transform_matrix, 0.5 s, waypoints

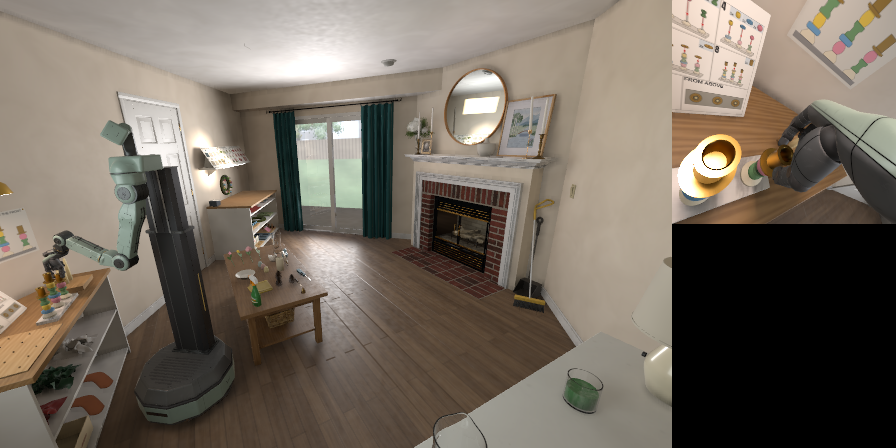R 147 -569 169, -2 -1 -100, -8 -100 1, 20, tips 14 29 148, 26 82 150, 8 53 84, -14 50 75. Base. Camera 1353 1292 853, -94 -16 -29, -15 99 -4
matrix: 0.997 -0.082 -0.015 0.147 -0.082 -0.997 -0.006 -0.569 -0.015 0.008 -1.000 0.169; gripper: 0.020; thumb: 0.014 0.029 0.148; index: 0.026 0.082 0.150; middle: 0.008 0.053 0.084; ring: -0.014 0.050 0.075
base: 0.000 0.000 0.000

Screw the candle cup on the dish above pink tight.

matrix: 0.996 -0.083 -0.015 0.147 -0.083 -0.997 -0.006 -0.569 -0.015 0.007 -1.000 0.169; gripper: 0.000; thumb: 0.010 0.051 0.147; index: 0.032 0.059 0.146; ring: -0.014 0.050 0.074
